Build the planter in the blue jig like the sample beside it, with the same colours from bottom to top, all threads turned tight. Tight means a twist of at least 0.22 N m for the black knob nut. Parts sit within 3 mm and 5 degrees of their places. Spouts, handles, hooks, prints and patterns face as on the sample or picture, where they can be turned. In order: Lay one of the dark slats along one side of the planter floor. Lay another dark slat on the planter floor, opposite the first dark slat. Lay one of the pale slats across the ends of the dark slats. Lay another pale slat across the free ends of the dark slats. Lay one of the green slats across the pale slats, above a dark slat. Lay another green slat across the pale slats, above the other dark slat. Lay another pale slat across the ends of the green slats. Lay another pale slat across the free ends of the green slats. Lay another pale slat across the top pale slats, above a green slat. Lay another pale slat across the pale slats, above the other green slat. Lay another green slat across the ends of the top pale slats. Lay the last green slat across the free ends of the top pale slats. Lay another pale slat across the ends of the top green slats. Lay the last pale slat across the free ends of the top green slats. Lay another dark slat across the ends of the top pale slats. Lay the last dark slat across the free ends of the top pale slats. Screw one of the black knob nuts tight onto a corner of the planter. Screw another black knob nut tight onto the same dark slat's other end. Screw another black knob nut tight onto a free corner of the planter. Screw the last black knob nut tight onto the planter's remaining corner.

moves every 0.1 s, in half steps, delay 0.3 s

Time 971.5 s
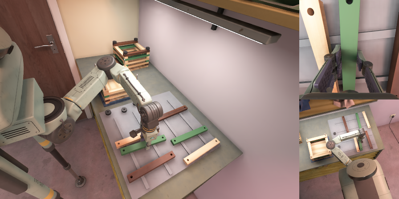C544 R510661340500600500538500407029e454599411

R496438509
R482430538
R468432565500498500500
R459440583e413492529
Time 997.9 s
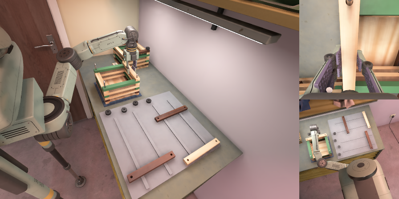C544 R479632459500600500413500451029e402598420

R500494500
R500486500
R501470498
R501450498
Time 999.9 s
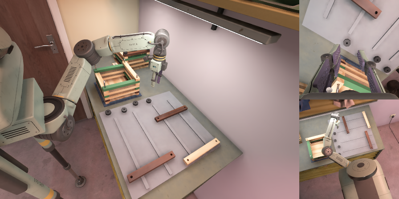C544 R521620410499600500458500409038e434582411

R569532421501470498500e567508475
R567530422500470500500e569504469
R567530422498470499500e568504466
R566532424499470497500e568508463
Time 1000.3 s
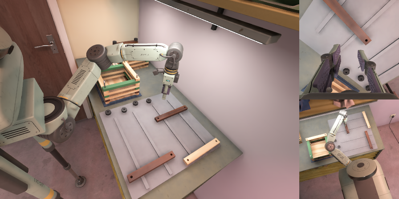C544 R536627392500600501479500402038e449585408

R566530423499470497500e565510460
R568530420500470500500e569512450
R568532420500470500500e571512444
R566532424501472498500e567516443
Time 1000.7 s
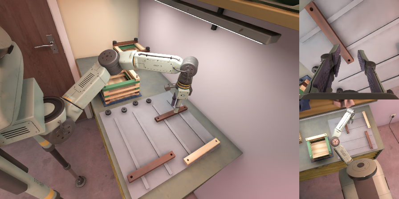C544 R550634375500600500502500400038e464587399

R567530422501472498500e567520436
R567530422499472497500e564522432
R567530422499470497500e562524426
R566530424501470498500e560526417
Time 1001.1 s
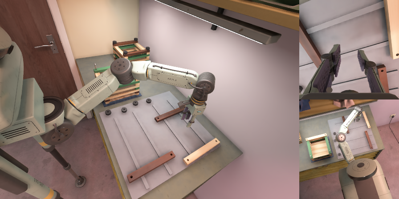C544 R565640358499600500523500403038e480591386

R558528431501474498500e552526419
R552524441499478497500e541524424
R537516460499484497500
R524508475501490498500
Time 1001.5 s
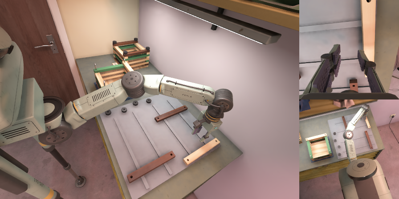C544 R579647342499600500543501410038e493596368

R512504486
R506504494500498500500
R502500501
hold
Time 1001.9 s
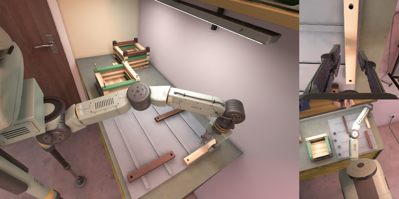C544 R584649335500600500551501414038e498600358

hold
R500500500
hold
R500506500
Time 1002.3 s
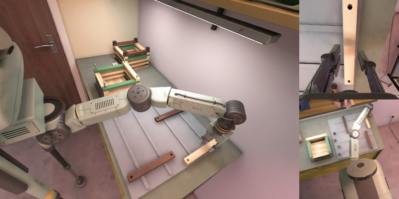C544 R584649335500600500552500414038e498600358

R500512500
R500524500
R500534500
R500540500
R500538500
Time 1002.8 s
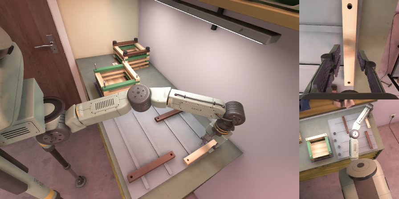C544 R584652335500600500551500414038e498601359

R500526500
R500518500500500500482
R500510500
hold
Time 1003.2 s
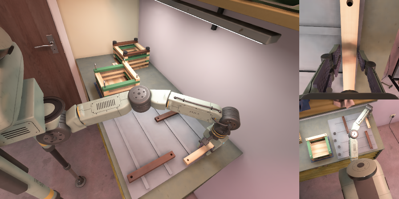C544 R584660335500600500552500414038e498604361

hold
hold
R500490500
R500478500
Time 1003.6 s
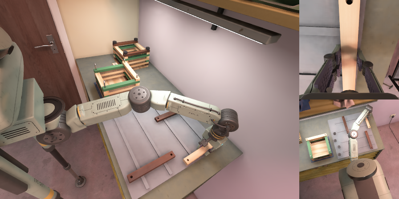C544 R584661335500600500552500414029e498605361

R497456501e494474494
R491440506500504500500
R467436521500512500500
R440444539500518500500
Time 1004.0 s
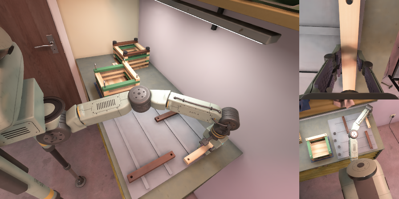C544 R584656335500600500552500414029e498603360

R421452553500524500500e436452599
R413460558499526502500e429456595
R411464558498528503500e430476590
R411464558498528503500e431494586
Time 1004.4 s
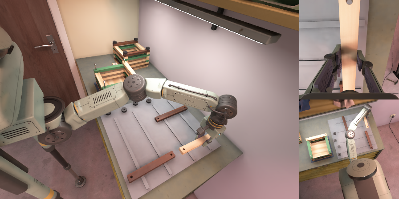C544 R573644342501600501541500409029e489593374

R413464558501528503500
R413464558501528503500
R411462558501528503500
R412464559499526502500e417484553
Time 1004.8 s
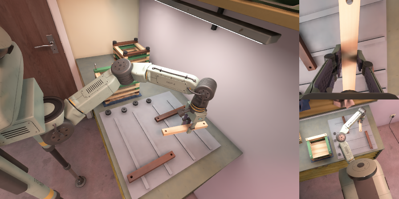C544 R555636354501600500521500402029e473589393

R411464558499528502500e415486549
R412462557499528502500e415492544
R413462558501526503500e418498539
R412464559501526503500e417500534
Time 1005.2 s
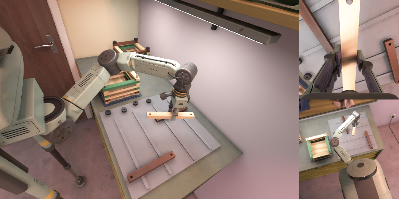C544 R536628367501600500501500400029e455586405

R411464558501528503500e414504532
R412466557499528502500e411496522
R410470560499528502500e407498520
R408476562501528503500e410510519
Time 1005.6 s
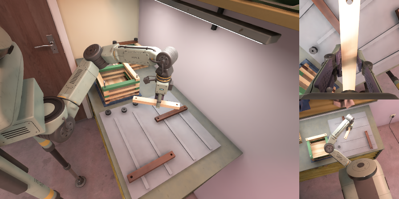C544 R517620379501600500481500402029e437586413

R410484560501528503500e416524518
R410490560499528502500e411520510
R406496562499528502500e395508499
R406500562500528500500e392498488
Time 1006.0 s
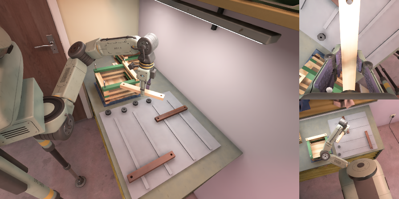C544 R498615392500600500461500408029e418588417

R410502560502528501500e394494479
R406504562502528501500e395492471
R406504562499528502500e403502469
R408504559499526502500e416506468
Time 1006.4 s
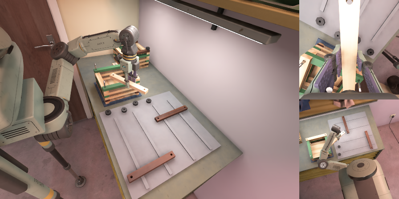C544 R478615405501600500443500418029e395589415

R410504560501526503500e421502464
R410504560502528501500e422498458
R411504558500526500500e428492452
R413504558500526500500e438496456
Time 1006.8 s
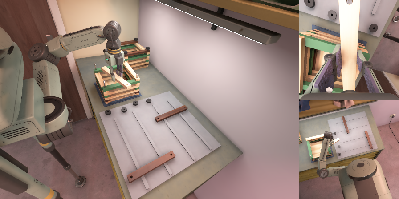C544 R458616418500600500428500431029e375590408

R425502548502522501500e454500464
R440502539502518501500e465492467
R461502527502512501500e479490477
R476500515502508501500e489496488
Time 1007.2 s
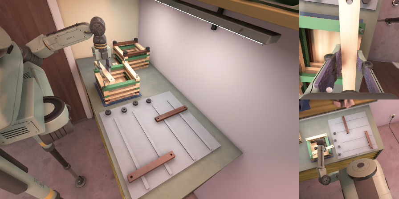C544 R440617430501600500416500446029e361589399

R488500507
hold
hold
R502500501
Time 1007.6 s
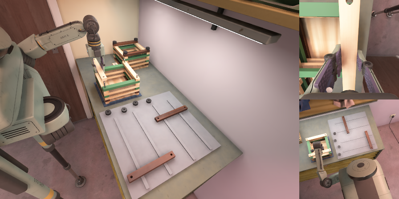C544 R433617434500600500413500451029e358589395

hold
R500506500
R500512500
R500518500
R500522500
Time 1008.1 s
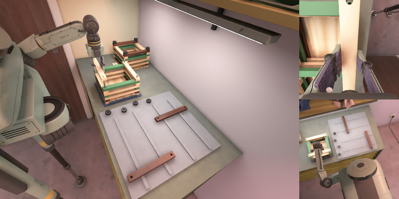C544 R433618434500600500413500451029e358589395

R500530500
R500538500e492516502
R500542500e491514499
R501542498
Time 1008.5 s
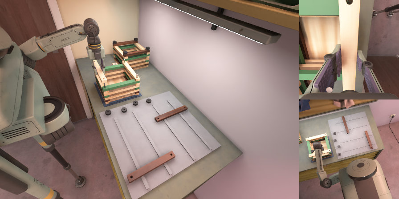C544 R433623434500600500413500451029e357592396

R501532498
R500520500
R500510500
hold
